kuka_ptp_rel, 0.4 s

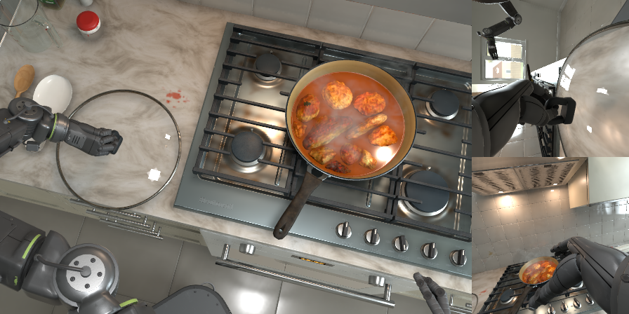R joints 49 42 -21 124 81 -63 58, 465 -66 388, -8 83 -56, 94 26 24, 81, tips 13 -10 103, 18 89 104, 3 90 105, -11 90 102, -24 88 86. L joints 74 132 -116 102 -14 54 12, 192 535 97, 63 12 -76, -28 96 -8, 0, tips 15 -40 102, 21 -46 103, 5 -45 104, -8 -34 53, -18 -33 48. Torso joints 831. Camera 250 56 1129, 16 27 -95, 86 -52 0

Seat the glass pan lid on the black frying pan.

R: PTP_REL {A1 0.13, A2 -0.15, A3 -0.19, A4 -0.08, A5 -0.19, A6 -0.04, A7 0.08}
L: PTP_REL {A1 -6.13, A2 5.56, A3 13.55, A4 4.85, A5 0.39, A6 3.63, A7 8.99}
L: SET_thumb({thumb_x -0.5, thumb_y -0.2, thumb_z 1.3})
L: SET_index({index_x -0.2, index_y 1.3, index_z 0.1})
L: SET_middle({middle_x -0.1, middle_y 1.3, middle_z -0.5})
L: SET_ring({ring_x 0.1, ring_y 0.1, ring_z -2.5})
L: SET_little({little_x -0.5, little_y -0.1, little_z -2.6})
